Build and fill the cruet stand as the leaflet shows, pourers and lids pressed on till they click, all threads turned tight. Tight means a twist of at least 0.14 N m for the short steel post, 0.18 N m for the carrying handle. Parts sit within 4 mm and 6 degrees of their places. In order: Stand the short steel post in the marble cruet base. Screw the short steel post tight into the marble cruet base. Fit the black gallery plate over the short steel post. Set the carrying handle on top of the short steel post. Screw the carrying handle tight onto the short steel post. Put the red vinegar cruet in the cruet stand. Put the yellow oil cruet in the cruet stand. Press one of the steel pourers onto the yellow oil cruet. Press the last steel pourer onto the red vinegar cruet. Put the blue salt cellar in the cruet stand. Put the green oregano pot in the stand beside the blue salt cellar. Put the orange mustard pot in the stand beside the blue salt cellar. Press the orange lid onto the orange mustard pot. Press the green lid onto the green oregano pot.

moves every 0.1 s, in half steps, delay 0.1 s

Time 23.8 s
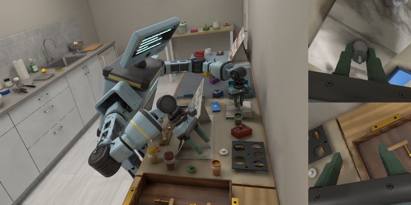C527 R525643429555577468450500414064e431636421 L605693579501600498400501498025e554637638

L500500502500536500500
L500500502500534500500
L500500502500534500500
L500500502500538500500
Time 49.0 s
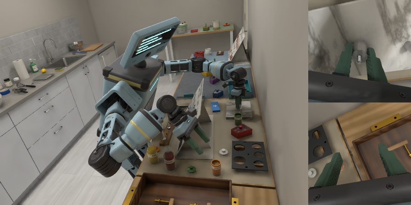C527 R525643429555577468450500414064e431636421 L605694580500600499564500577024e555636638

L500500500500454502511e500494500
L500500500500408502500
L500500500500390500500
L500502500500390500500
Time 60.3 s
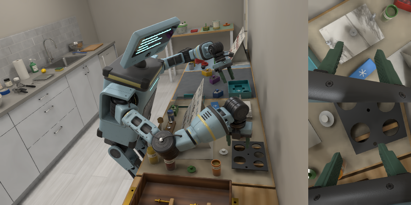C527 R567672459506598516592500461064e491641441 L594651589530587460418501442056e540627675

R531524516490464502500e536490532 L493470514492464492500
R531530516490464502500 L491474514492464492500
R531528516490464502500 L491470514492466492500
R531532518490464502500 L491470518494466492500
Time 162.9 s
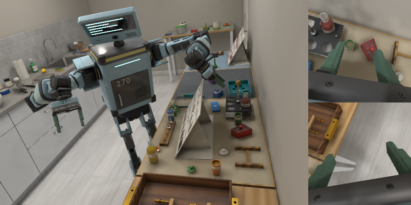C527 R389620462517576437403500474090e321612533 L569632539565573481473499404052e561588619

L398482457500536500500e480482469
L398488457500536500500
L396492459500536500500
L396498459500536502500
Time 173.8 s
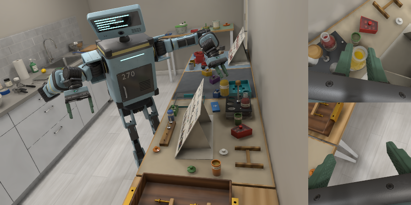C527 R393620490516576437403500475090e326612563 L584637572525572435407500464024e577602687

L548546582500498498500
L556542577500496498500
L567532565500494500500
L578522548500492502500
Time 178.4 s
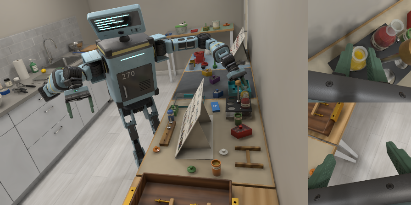C527 R393620490516576437403500475090e326612563 L618668585532572438411501455024e577610689

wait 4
L500500500
hold
hold
L496480508
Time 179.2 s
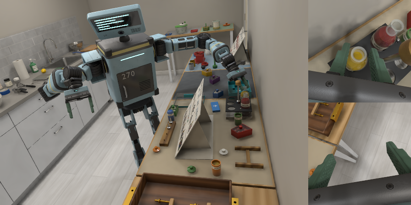C527 R393620490516576437403500475090e326612563 L618668585532572438411501455034e577610689

L493456518
L488438533
L480432547
L467428554
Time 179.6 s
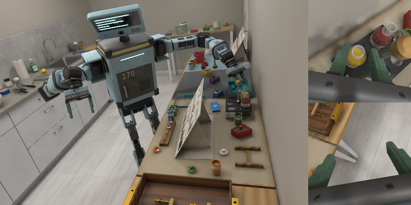C527 R393620490516576437403500475090e326612563 L616658590532572438411501455034e575608698

L451428554
L434434545502504502500
L418444536502508502500
L407458523502510502500
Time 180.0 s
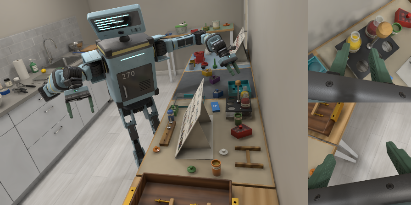C527 R393620490516576437403500475090e326612563 L604644601530572438410500456034e572607711

L397470511502514500500
L392484499502516502500
L390496491502518502500
L391506483502518502500
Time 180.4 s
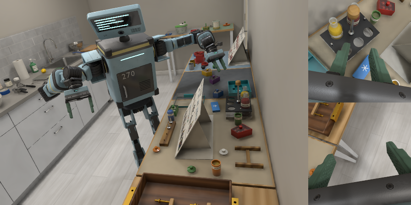C527 R393620490516576437403500475090e326612563 L582638603524573436406500466034e571606714

L393512477502518502500
L395518473502520502500
L397524471502520500500
L400528467502518500500e519492437
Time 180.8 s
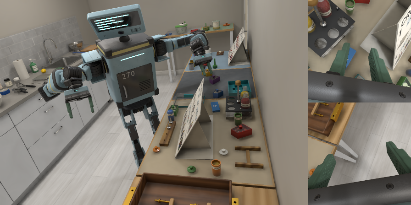C527 R393620490516576437403500475090e326612563 L559641597514574434402500479034e573606705

L400532463502518502500
L404532461502518502500
L404538461502516500500
L408540459502512500500
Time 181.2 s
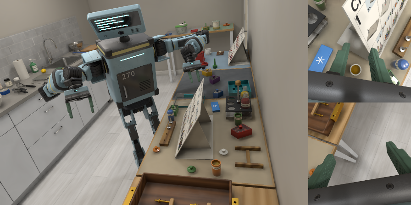C527 R393620490516576437403500475090e326612563 L538648590505575434400500492034e577605687

L410542456502508500500
L414544454e490514381
L416546452502502502500e480518381
L418548452e472526386
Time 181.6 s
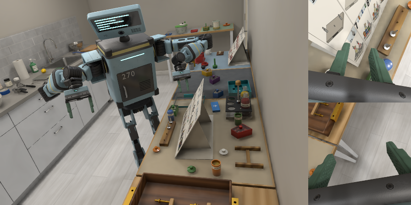C527 R393620490516576437403500475090e326612563 L519658580502576435400500497034e575608662

L420552452e461536390
L424552450e455538398
L427556446e449542405
L435556445e446544419
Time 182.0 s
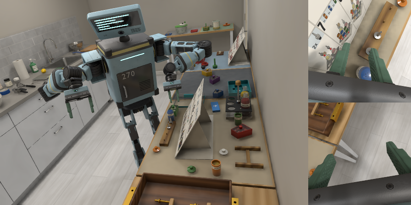C527 R393620490516576437403500475090e326612563 L502669569501577436400499497034e565617640

L443556447e447542433
L460550456
L478540467
L493520482
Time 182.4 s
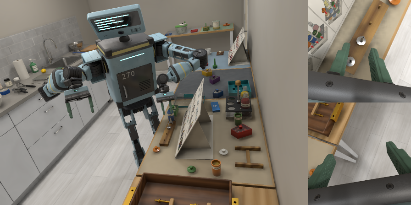C527 R393620490516576437403500475090e326612563 L491680558501577436400500497034e556624629

hold
hold
hold
L500512492
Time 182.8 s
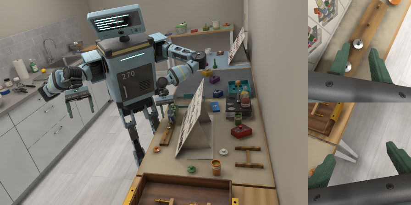C527 R393620490516576437403500475090e326612563 L491682557501577436400499498034e556625629

L499524484
L499532478
L499532474
L499532474
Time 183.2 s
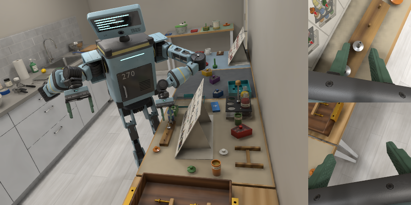C527 R393620490516576437403500475090e326612563 L491687553501577436400499497034e553628627

L499528478e485508487
L501522482
L501514486
hold
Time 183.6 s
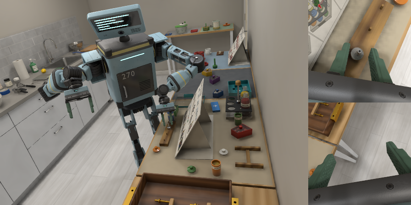C527 R393620490516576437403500475090e326612563 L491692549501577436400500497034e551630625

hold
hold
L500500500500500498466
hold
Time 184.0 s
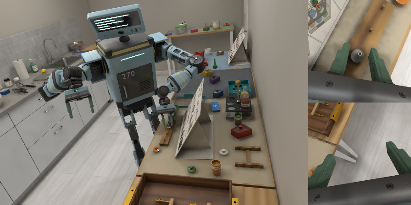C527 R393620490516576437403500475090e326612563 L491693548502577436400500498034e551630625

hold
hold
hold
hold
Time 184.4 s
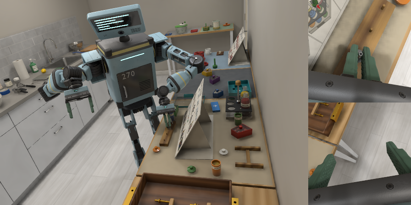C527 R393620490516576437403500475090e326612563 L491693548502577436400500498008e551630625

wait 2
L500472500
L502440500
L508414500e518448501
L514402503e522438505
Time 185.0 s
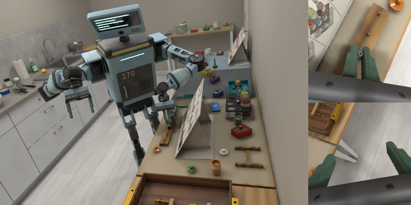C527 R393620490516576437403500475090e326612563 L491682548502577436400500498008e553624625

L524396505e525434513
L532398508e529436521
L544402510e532438532
L553406513e536442542
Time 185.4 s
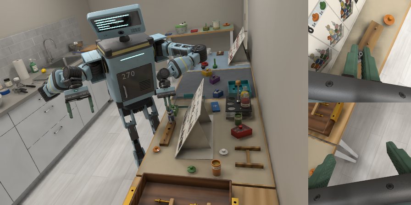C527 R393621490516576437403500475090e326612563 L498660550502577436400500498008e559610629

L561410515e535448552
L567418517e535454558
L575422518
L579430520502500500500
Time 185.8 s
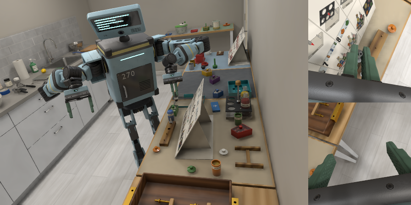C527 R393620490516576437403500475090e326612563 L512642554502577436400500497008e567600642

L585434520
L589440522
L593448525500494500500
L597452525500490500500e517484563
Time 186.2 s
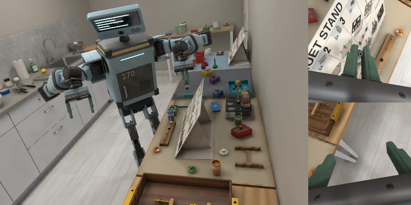C527 R393620490516576437403500475090e326612563 L531629559502577436400500496008e573597657

L601460525500486500500
L603466527500484498500
L605472529502482498500
L605476529502480500500
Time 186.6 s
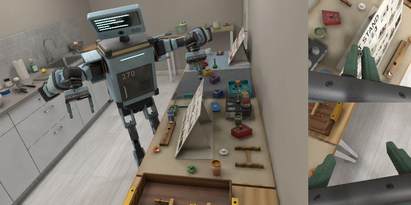C527 R393620490516576437403500475090e326612563 L553621565510577437401500485008e575596669

L609486529500478500500
L609492529500478500500e504502544
L609500531500480500500e502502540
L607506531500480498500
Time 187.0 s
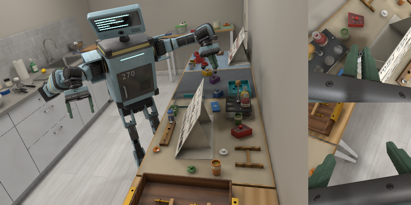C527 R393620490516576437403500475090e326612563 L576618571519577439405500470008e576596678

L607520531500478498500
L605528531500478500500
L601538531500478500500
L595550531500480500500
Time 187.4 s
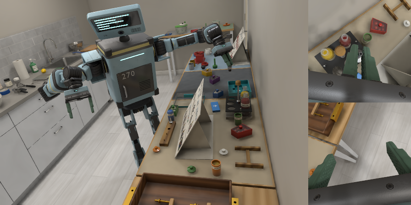C527 R393620490516576437403500475090e326612563 L599624578528577443411500455008e577600684

L585564528500482498500
L575574526500482498500
L559584519500484500500
L541590514500486500500e500514504
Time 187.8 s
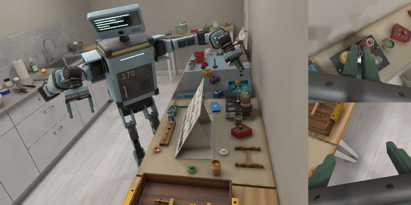C527 R393620490516576437403500475090e326612563 L615640584536577447417500444008e577605686

L524580509
L510558504498496500500
L502534502500498500500
L500512500
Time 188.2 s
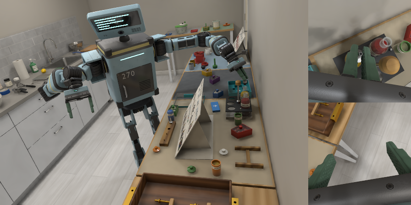C527 R393620490516576437403500475090e326612563 L619653585538577449420500440008e577607687

hold
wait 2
L500502502
L500504502
L500508502
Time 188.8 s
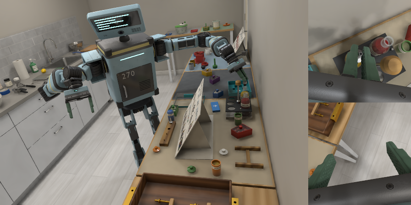C527 R393620490516576437403500475090e326612563 L618654585538577449420500441008e577607687

L500510502
L500512500
L500512500
L498512500
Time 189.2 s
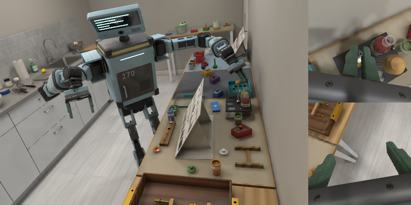C527 R393620490516576437403500475090e326612563 L618656585538577449420500441008e577608686

L498512500
L500512500498500500500
L500510500
L500510500
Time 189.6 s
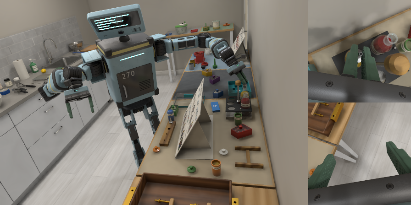C527 R393620490516576437403500475090e326612563 L618658585538577448420500441008e577608687

L500512500
L500512500
L500514502
L500516500
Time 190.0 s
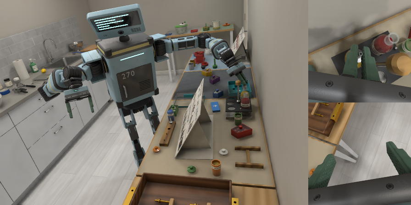C527 R393620490516576437403500475090e326612563 L618659585539576448420500441008e577609687

L502502498500500500500
L502500500502500502500
hold
L500500500
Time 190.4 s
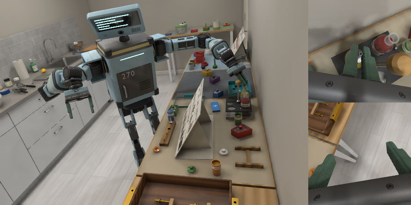C527 R393621490516576437403500475090e326612563 L619660585538577448420499441008e577609687

hold
hold
L500500500500500500510
L498500500502500500500
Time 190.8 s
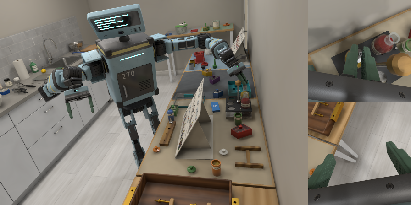C527 R393620490516576437403500475090e326612563 L618660585538577448420500441011e577609687

hold
hold
hold
L496476508
